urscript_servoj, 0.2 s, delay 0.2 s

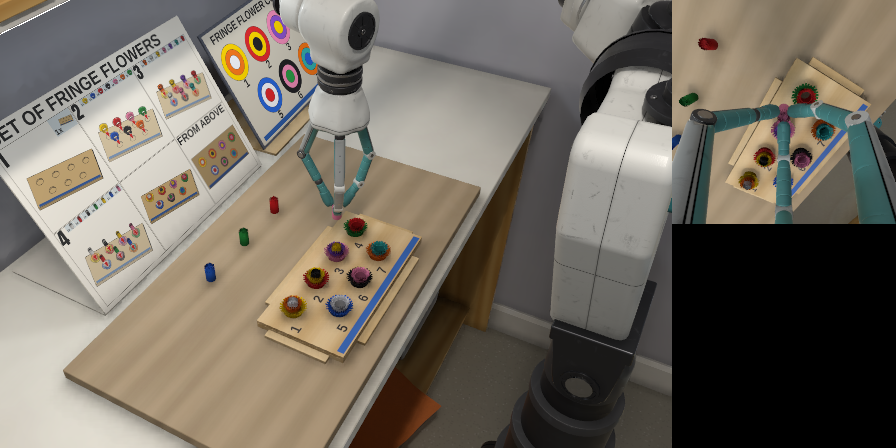R joints 107 38 -103 116 -84 81 74, 413 -66 101, 1 1 -100, -100 -4 -1, 11, tips 0 -12 199, 10 6 199, -11 6 199. Torso joints 311. Base. Camera 10 626 756, 38 -65 -66, -86 -51 0
servoj([1.8598, 0.6645, -1.7927, 2.0252, -1.4639, 1.4146, 1.2917])
rq_move(239)
set_thumb([0.000, -0.012, 0.199])
set_index([0.010, 0.006, 0.199])
set_middle([-0.011, 0.006, 0.199])
set_torso([0.311])
set_base([0.000, 0.000, 0.0000])

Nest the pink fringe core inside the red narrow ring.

servoj([1.8463, 0.7264, -1.8105, 2.0920, -1.4891, 1.4106, 1.2970])
rq_move(255)
set_thumb([0.000, -0.010, 0.198])
set_index([0.005, 0.003, 0.197])
set_middle([-0.005, 0.003, 0.197])
set_torso([0.315])
set_base([0.000, 0.000, -0.0001])
